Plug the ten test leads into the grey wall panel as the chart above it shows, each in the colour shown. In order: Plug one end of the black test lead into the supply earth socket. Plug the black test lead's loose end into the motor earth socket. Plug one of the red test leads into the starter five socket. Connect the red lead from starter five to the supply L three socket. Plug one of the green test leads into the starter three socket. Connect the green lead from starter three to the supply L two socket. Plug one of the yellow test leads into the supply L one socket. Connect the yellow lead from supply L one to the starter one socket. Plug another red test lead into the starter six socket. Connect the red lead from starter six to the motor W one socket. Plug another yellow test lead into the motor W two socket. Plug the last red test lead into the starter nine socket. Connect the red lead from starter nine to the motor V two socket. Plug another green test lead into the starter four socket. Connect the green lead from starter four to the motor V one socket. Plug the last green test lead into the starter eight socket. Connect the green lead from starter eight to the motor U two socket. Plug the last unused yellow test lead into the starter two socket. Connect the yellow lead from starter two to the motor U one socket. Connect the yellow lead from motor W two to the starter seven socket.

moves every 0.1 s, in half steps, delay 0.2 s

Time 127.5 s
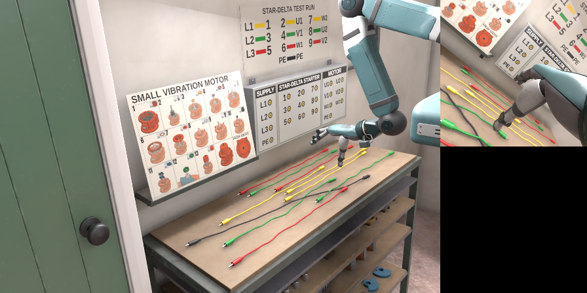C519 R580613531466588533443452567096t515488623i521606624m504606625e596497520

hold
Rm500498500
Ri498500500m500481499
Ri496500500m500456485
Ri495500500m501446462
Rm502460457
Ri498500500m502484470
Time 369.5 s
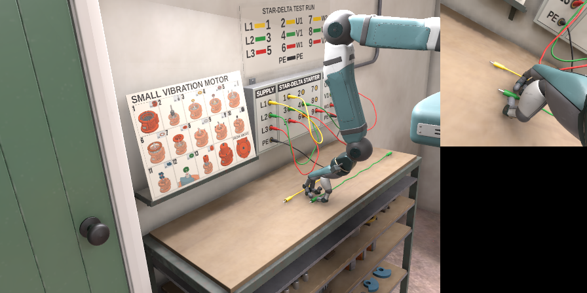C519 R566651519478597486446500584009t518529606i518565608m506543574e584515514

Rt500505500i501495500
R500504500
R500506500
Ri500495500
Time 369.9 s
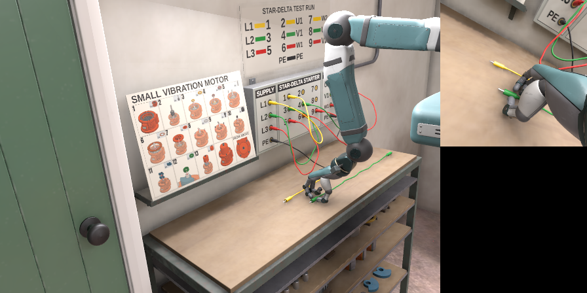C519 R567651519478597486446500584006t518532606i518561608m506543574e584515514

hold
Rt499502500i500495500
Rt499498500i500495500
Rt499501499i500498499
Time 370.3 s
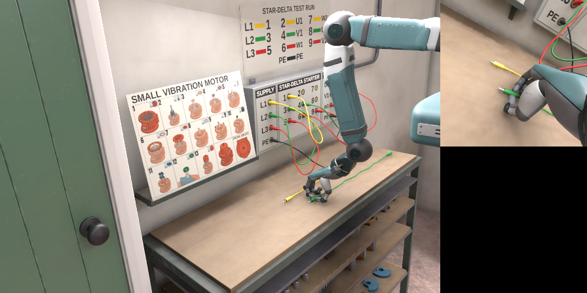C519 R566651519478597487446499584002t518533606i518558608m506543574e584515514

Rt500507497i501495496m500500497
Rt501512495i502491494
Rt501512495i502490495m500500497
Rm500500497
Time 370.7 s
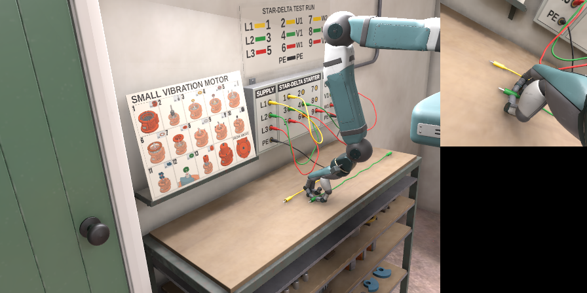C519 R567652519478597486446500584000t518535605i519556606m507543572e584515514

R500502500t501511495i502490495m500500497
Rt501512495m500500497
Rm500500497
hold
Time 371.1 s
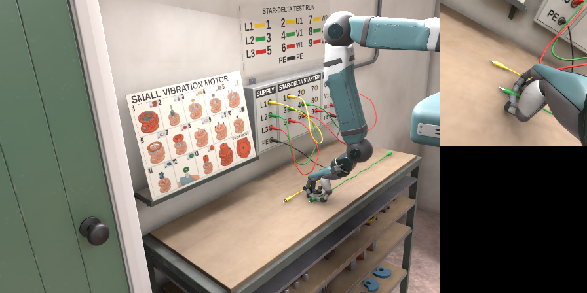C519 R567651519478597486446500584000t519535605i521556607m507543568e584515514

Ri500489495m500500497
R500502500
R500496500
R501484498m500501498
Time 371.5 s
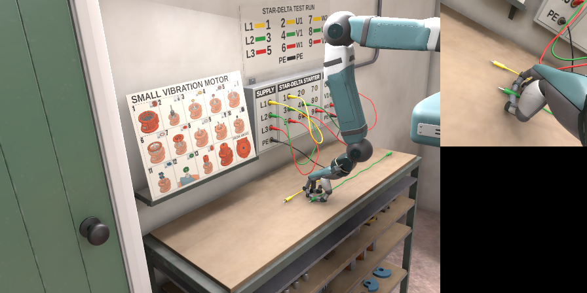C519 R567651519478597486446500584000t518535606i521556607m507543565e584515514

R501458496t501510494i499491495
R508430494t501507496i499495497
R529416485498504501500t501505497i500496498m500501499
R549410480494510500500t501506497
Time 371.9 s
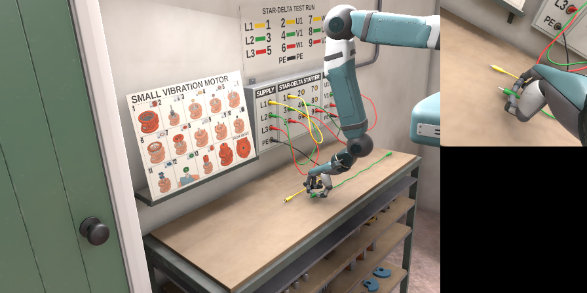C519 R567643518478597486446500584000t518535606i519556607m507544563e585506513

R558408491490520499500t501507497i501494497
R562406507487528501500t501508496i501492496
R560416531485536502500t501510495i501491495
R554428554483542502500t501511494i502490494
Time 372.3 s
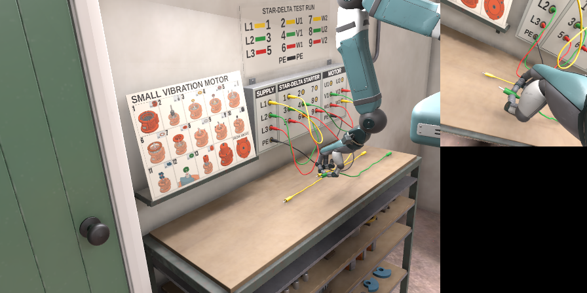C519 R578624517476596483457505590001t519535606i519556608m507545562e596486511

R549442570483546502500t501512494
R547452577483546502500i502490494
R543460584483546502500t501513494i502488494
R541462592482546503500
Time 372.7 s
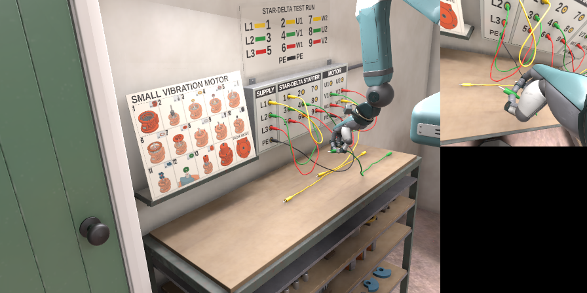C519 R589609531467592481491517598000t519535606i519556607m507545562e613470510

R540466596482546503500
R541468600482546503500
R542470603482546503500
R542470605484544504500t503513492
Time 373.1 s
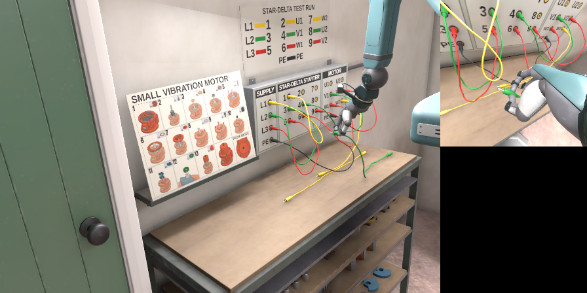C519 R596603548459589481520529594000t518535606i523555608m507545562e625464510

R543468607484544504500
R543468607484544506500
R543468607484542506500
R539470606484540504500
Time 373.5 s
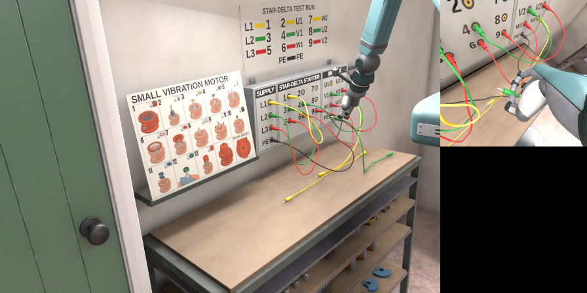C519 R603596571450585485547541578000t518535606i523555608m507545562e633464512

R531472604486536505500
R522478601489530503500t503513492i498488492
R499488595491520502500
R477498585
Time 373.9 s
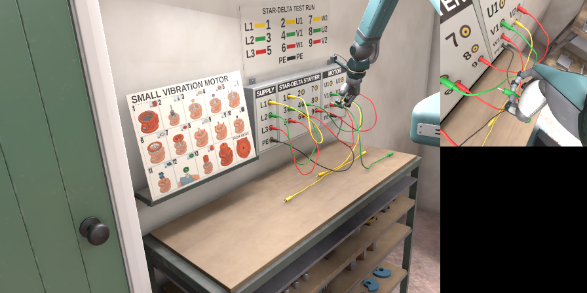C519 R609590593444582490564550558000t518535606i522555608m507545562e636469519

R465504565
R467506545500498500500
R476504529
R485502519502498501500
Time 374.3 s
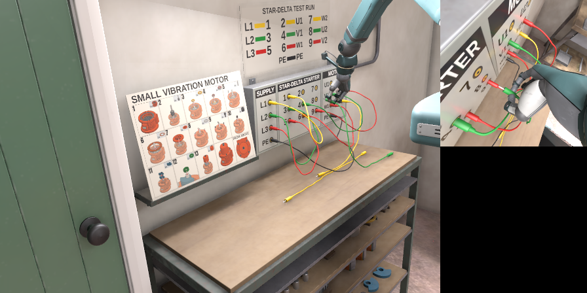C519 R603591607443582489565552555000t519535606i521555608m507545562e633478527

R492502508t503512494i500490494
Rt502508496i499493496
Rt501506497i498495497
hold
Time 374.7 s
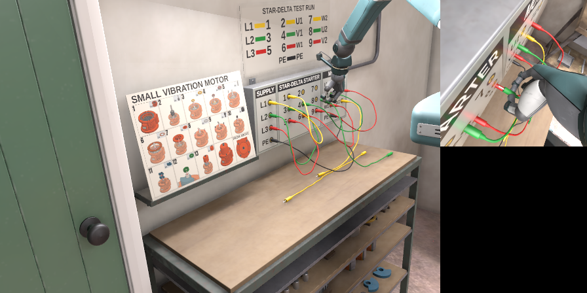C519 R601591610443582490564552556000t520535606i522555608m507545562e632480528

hold
Rt500506497i501495498
R497498503502498501500
R493498509504494499500
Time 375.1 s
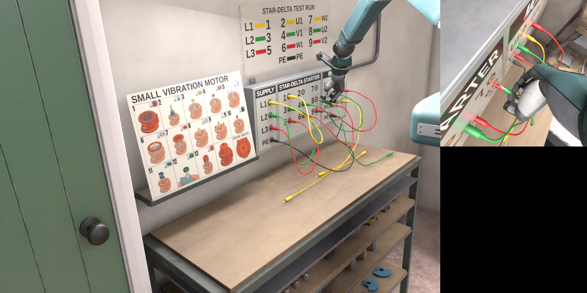C519 R601591610443582490564552556000t520535606i519556608m507545562e632480528

R491498510506492500500
R492498508
R495498505
R496500505
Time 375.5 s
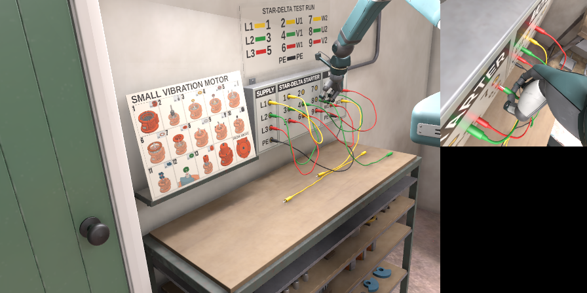C519 R599591611444582490562550560001t520535606i519556609m507545562e632480529

R496500505
R496498505
R498496506i501494496
R498494506t500507497i501492496
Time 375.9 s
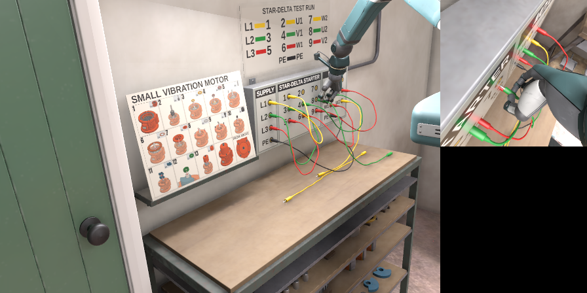C519 R599590612443582490562550560000t520535606i519556609m507545562e631481529

R498496508t500508496i501491495
R498498506t501510495i501490494
Rt502511495i502489494
Rt502512494i503489493
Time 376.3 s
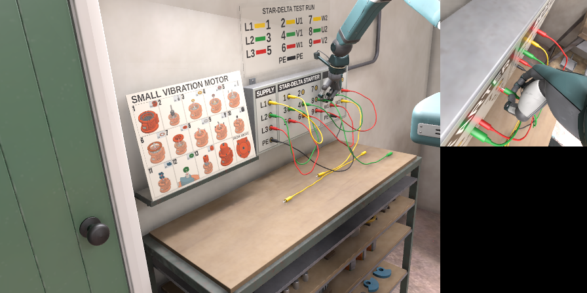C519 R599590613443582490562550560000t519535606i518556608m507545562e631481529

Ri501487492
Ri496485489
Rt503512493i496484487
R498496499t504518489i501481485m500500501
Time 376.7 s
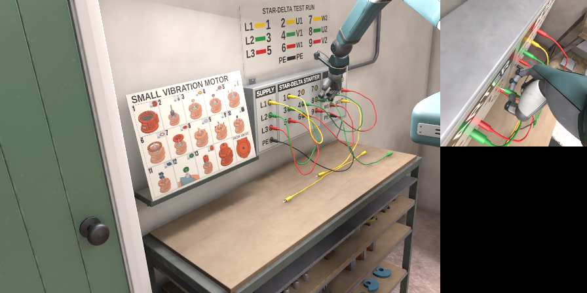C519 R599590613443582490562550560000t518536606i522556609m507545562e631481529

R496496499t504515492i503485490
R493496504500498500500t503512494i502488493m500500499
R488496507t503514493i503487491m500500499
R487498511t503516491i503484488
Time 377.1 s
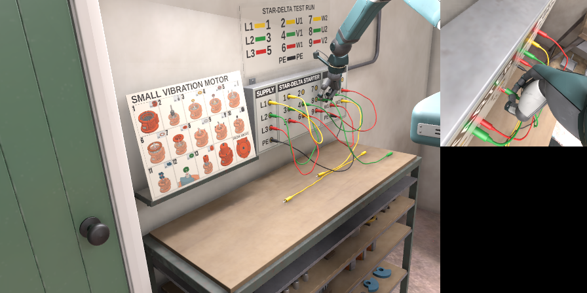C519 R598589613444582490562550560000t519536606i519556609m507545563e631481529

R484498514t503519489i503480485
R487498511500498500500t503521487i505479483m500500501
R489496511t504523485i506477482
R489496511t504524483i506476480
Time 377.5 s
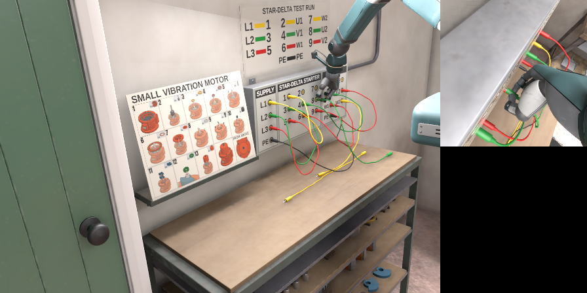C519 R597589614444582489562551560000t519537606i518557609m507545562e630483530

R489494509
Rt503524483
R490494508
hold
hold
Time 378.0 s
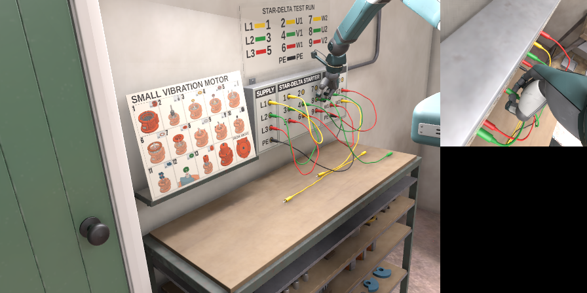C519 R597589614444582489562551560000t518537606i518557609m507545563e630483530

R492496506
R492498506
R488500513
R484502520
R484504520
R490504514
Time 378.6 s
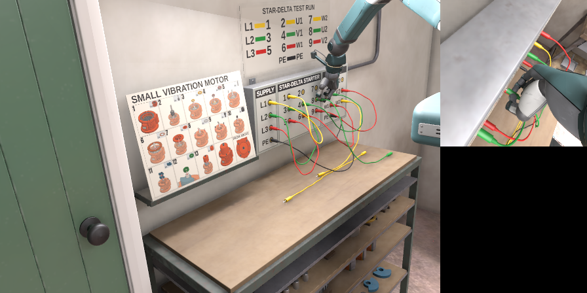C519 R596589616443582489562551560000t517538606i518557609m507545563e630484531

R490504512
hold
hold
R494502507t503513492i503486491
R499502502t500501500i500499500
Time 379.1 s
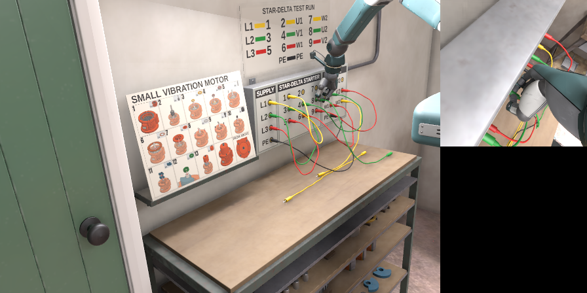C519 R596590616443582489562551560000t516537606i518557609m507545563e630484531

R500502500t500498500i500502500
Rt500496501i500504500
Rt500491501i499510499m500499503
Rt501489502i499510499m500499507
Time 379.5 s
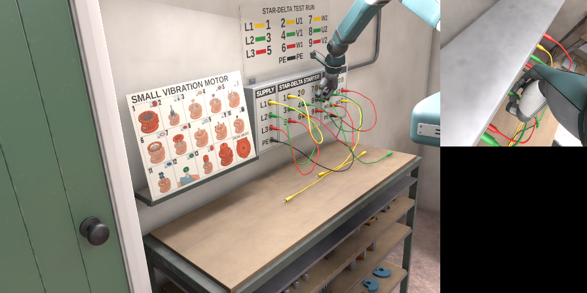C519 R596590616444582489561550561003t516535606i518559609m507545563e630484530

Rt501494500i499506499m500498507
R502498501t501499500i500501500m500500506
R509490498500502500500t501502499i500498500m500500504
R521482491500504500500m500500503
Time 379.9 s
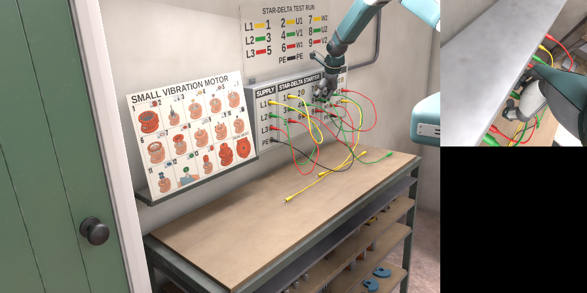C519 R596590616444582489561550561015t517526607i517568608m507543571e630484531

R546476467500506500500i500499500
R572478443500508500500
R587490433503502497500m500500501
R591510432506492493500t500499500
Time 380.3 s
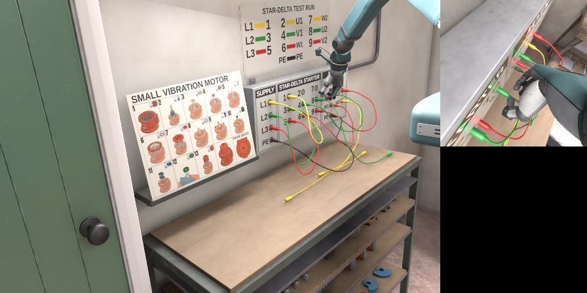C519 R605586610443582492564550558012t518528606i517567608m507543573e635476525

R593532441509482490500t500503499i501496498m500500499
R593546447512476487500t500501500i500499500m499500500
R592552451512472485500t500505499i501495499m500500499
R592554451514472481500t500500501i500501501m500500501
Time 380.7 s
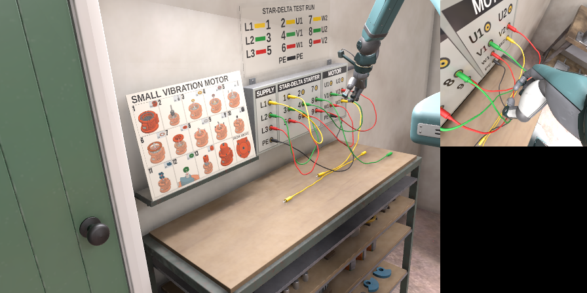C519 R624591597450586492560542568010t518529606i518564607m506543573e643469520

R592558453514470479500
R591560457513470477500
R587564462513466475500t500499500
R583566469512464470500
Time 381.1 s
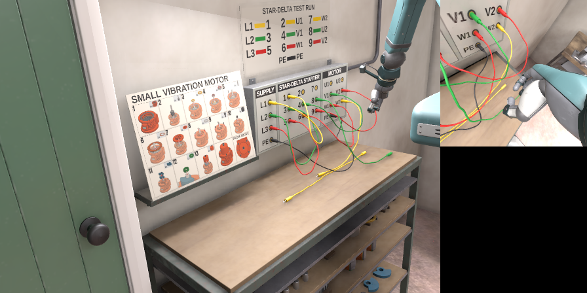C519 R644603587465593492548526584010t518529607i518565608m506543574e651471523

R574566479512462470500
R563564488511462468500
R552562500509462467500
R543560508509462469500
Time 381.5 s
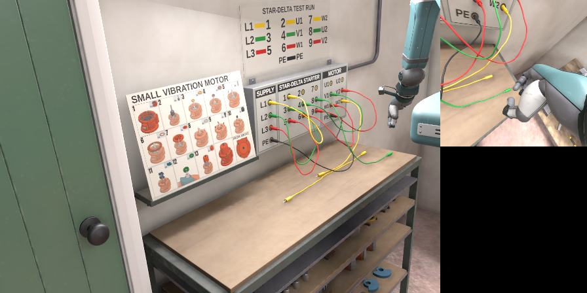C519 R661619582491599494524508597010t518529606i518565608m506543574e658479530

R533558515509462469500
R527556522509462467500
R522556525507462467500
R520558526507462467500
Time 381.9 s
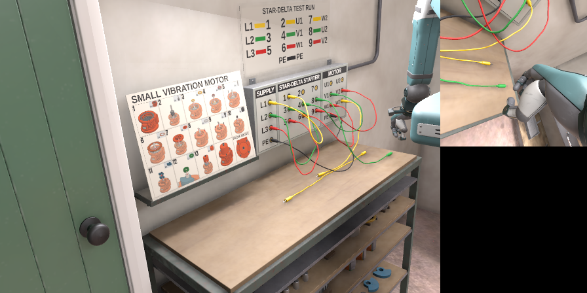C519 R668630585512599499501501600010t518529606i518565608m506543574e662491537

R515556529507462467500
R505552535507464469500
R488536542504470478500
R473520544503480488500
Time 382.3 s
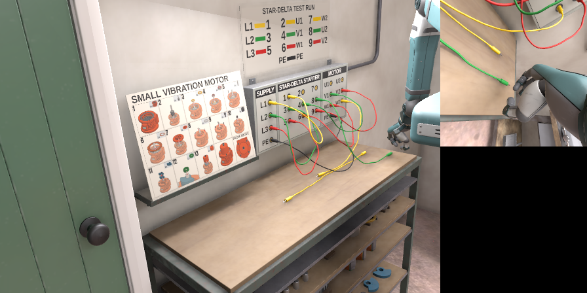C519 R672641592534594510473499596010t518529606i518565608m506543574e662505542

R471508536501488496500
R476502527
R486500513500498500500
hold
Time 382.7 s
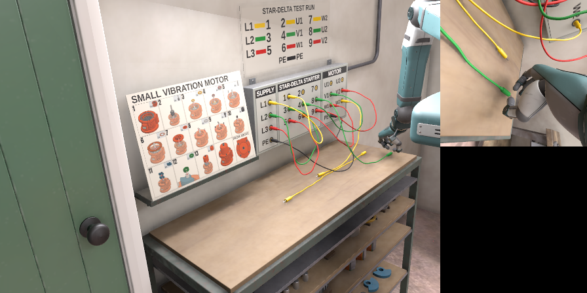C519 R667644600537592514463500593010t518529606i518565608m506543574e659509544

hold
hold
R499522502
R499542502
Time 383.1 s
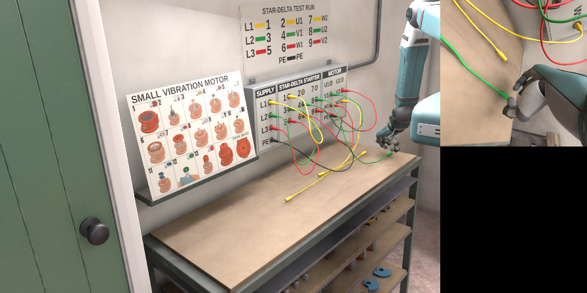C519 R666644600537592515463500593010t518529606i518565608m506543574e658509544

R499538502
R499518502
hold
R501504498500500500500
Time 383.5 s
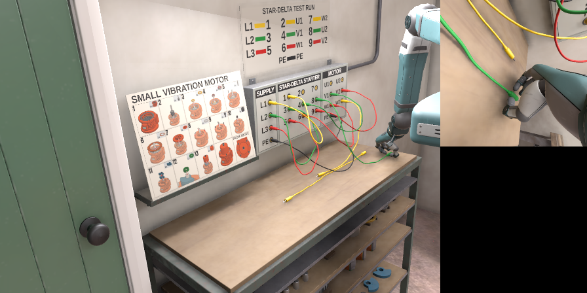C519 R666651601537592515463500593010t517529606i518565607m506543574e659515546

Rt500505500i500496501
hold
R501506498i500496500
Ri500495500
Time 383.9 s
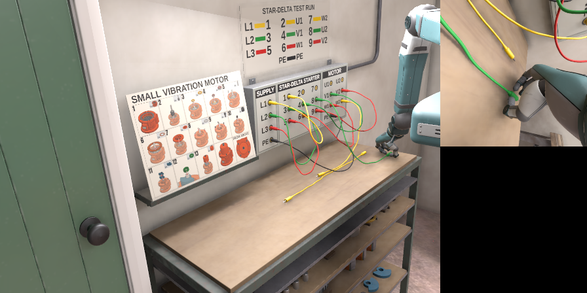C519 R666650601537592516463499593006t517532606i518563608m506543574e658516546

Rt500502500
hold
Rt500497500i500495500
hold
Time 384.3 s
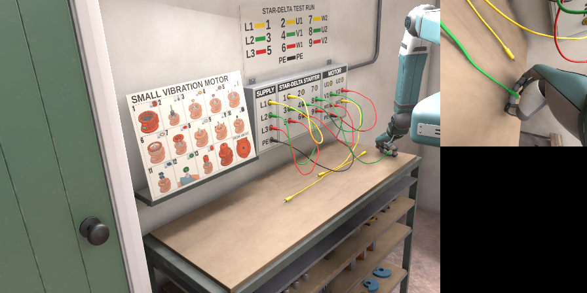C519 R666650602537592516463499593003t517534606i518561608m506543574e658516546

Rt501503498i501496498m500500499
Rt501510496i501493496m500500497
Rt502513494i502490494
Ri502490495m500500497
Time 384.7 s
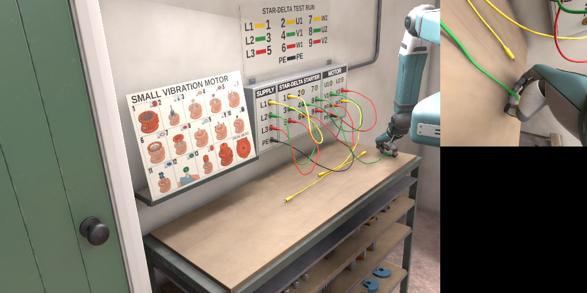C519 R666651601537592515463499593001t518535605i518558606m506543573e658516546

R501502496i502489495m500500497
Rm500500497
Rt500510495m500500497
Rm500500497
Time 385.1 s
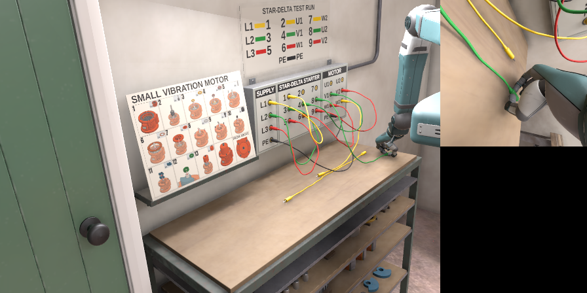C519 R666651601537592515463499593000t519536605i518558607m506543569e658516546

hold
Rm500500497
R501496498
R503484497
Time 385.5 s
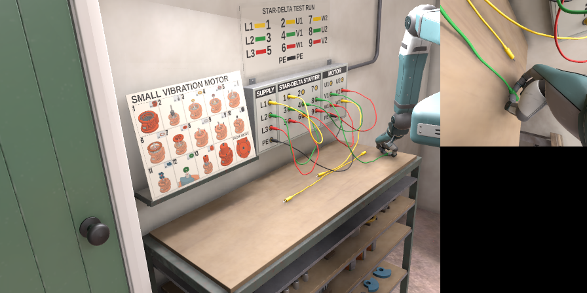C519 R666651601537592515463499593000t518536605i518558607m506543566e658516546

R511458489499500498500t500509496m500501498
R520436479497498495500t500505498i501493497
R520436479492486485500t500503498i501494497m500501499
R518448486486472475500t500505498i501493496
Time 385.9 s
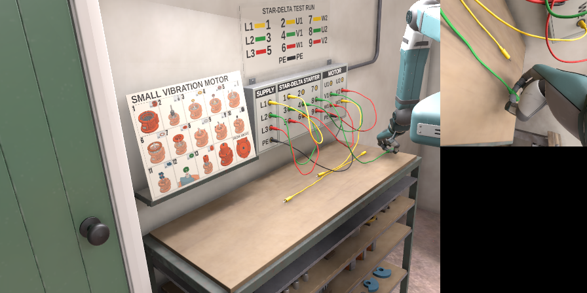C519 R668643599539591515462501593000t518536606i518558608m507544563e659508544

R516458494483464470500t500504498i501494497
R515464498483462470500t500505498
R513464497483462472500t500504498i501495497
R511464497485462473500
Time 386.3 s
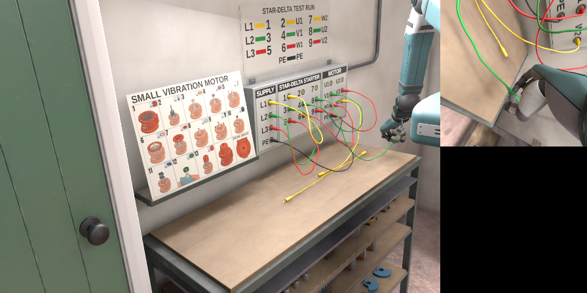C519 R672633597552584516444520580000t518536606i518558608m506545563e660498540

R511464497485460473500
R513464497482460474500
R513464497482460476500
R514464495484460477500
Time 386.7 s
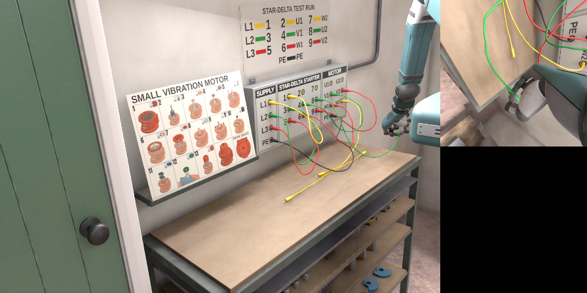C519 R675625597562575524429541558001t518536606i518558608m506545563e659491537

R514464495486458477500
R513462499485458479500
R507458504485458479500
R501454511484456481500
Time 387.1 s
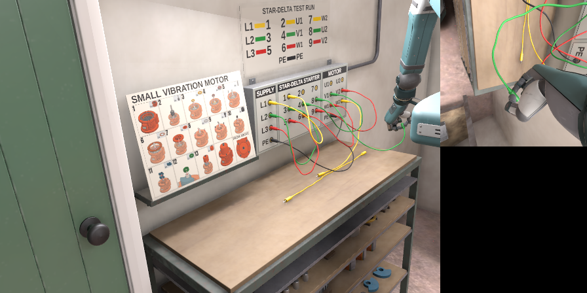C519 R677617596565567535424558530001t518536606i518558608m506545563e659484533

R495446519484456483500
R486440529486456484500
R473432544487456486500
R461428558489456489500
